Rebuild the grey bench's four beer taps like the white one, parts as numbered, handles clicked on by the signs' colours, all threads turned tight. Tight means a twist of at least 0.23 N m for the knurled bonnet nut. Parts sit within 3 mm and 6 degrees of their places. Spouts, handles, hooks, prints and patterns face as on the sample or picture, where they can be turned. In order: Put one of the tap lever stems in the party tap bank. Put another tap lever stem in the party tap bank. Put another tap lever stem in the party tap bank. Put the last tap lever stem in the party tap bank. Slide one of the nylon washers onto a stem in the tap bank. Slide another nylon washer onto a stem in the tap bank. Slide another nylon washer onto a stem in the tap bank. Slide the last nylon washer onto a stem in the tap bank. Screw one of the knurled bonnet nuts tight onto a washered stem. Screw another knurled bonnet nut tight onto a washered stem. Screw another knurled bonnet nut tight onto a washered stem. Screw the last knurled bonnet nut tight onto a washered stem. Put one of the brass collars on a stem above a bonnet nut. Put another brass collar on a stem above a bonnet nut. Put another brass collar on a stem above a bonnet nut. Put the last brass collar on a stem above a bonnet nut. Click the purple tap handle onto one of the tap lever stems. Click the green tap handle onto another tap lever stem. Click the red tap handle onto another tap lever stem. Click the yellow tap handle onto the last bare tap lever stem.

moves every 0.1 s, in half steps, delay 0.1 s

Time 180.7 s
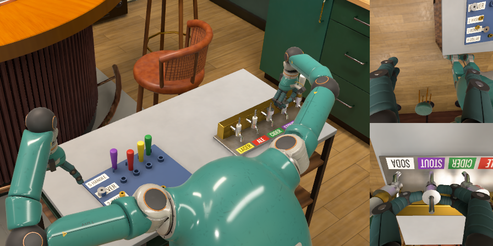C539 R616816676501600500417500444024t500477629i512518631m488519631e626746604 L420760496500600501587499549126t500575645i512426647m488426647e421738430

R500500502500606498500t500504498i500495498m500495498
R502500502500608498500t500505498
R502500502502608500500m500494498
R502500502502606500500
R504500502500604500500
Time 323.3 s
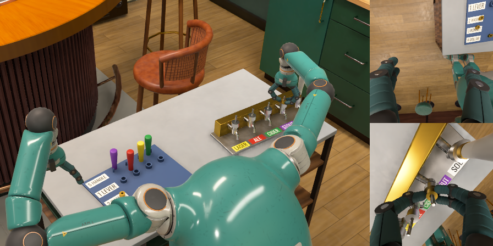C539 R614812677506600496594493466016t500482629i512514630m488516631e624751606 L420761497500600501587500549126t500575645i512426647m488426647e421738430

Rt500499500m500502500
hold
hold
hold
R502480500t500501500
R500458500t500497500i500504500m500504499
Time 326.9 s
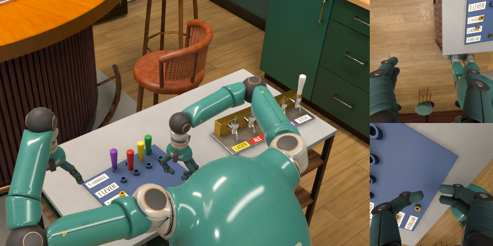C539 R504821571501600501594499466028t500477629i512522631m488522631e568754613 L420761497500600500587500549126t500575645i512426647m488426647e421738430

R434520434
R442516444
R457512459
R472508472500500502500
R487504487
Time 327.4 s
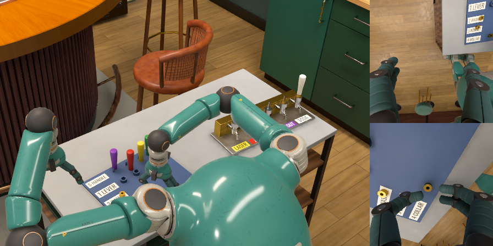C539 R488825556501600501594500466028t500477629i512522631m488522631e546759604 L420761496500600501587500549126t500575645i512426647m488426647e421738430

hold
hold
hold
hold
R498510502
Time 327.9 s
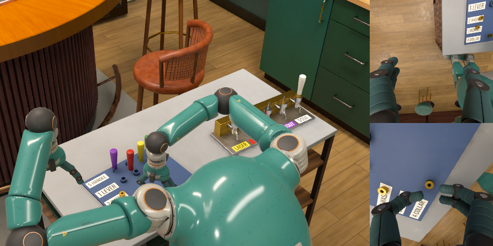C539 R487826555500600501594501466028t500477629i512522631m488522631e544760603 L420761497500600501587500549126t500575645i512426647m488426647e421738430

R496520504
R496528504
R496532504e496512496
R498534502
R500530500t500506500i500496500m500496500
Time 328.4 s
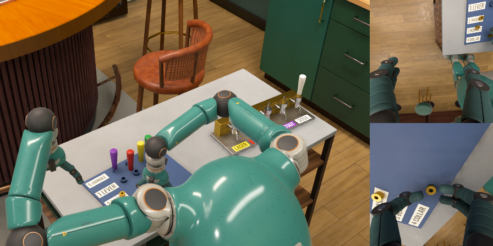C539 R487832556500600501594500466028t500477629i512522631m488522631e544762602 L420761497500600501587500549126t500575645i512426647m488426647e421738430

R500520500i500495500m500495500
R500510500t500506500i500495500m500495500
Ri500495500m500495500
Ri500495500m500495500
Rt500502500i500495500m500495500
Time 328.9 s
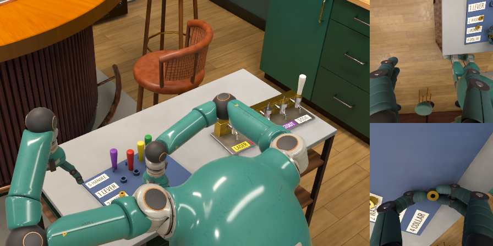C539 R487836556500600501594500466015t500484629i512515631m488515631e544765602 L420761497500600501587500549126t500575645i512426647m488426647e421738430

Rt500497500i500495500m500500499
Rt500500499i500499499m500499499
Rt500503498i500499498m500498498
hold
Rt500503499i500500499
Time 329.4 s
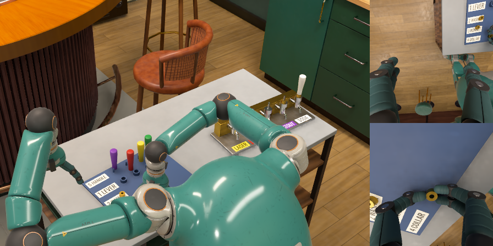C539 R487836556500600501594500466014t500483629i512513630m488514630e544765602 L420761497500600501587500549126t500575645i512426647m488426647e421738430

R500498500i500499500
R500488500m500497499
R502476504
R517470519
R534468536t500503499m500496499
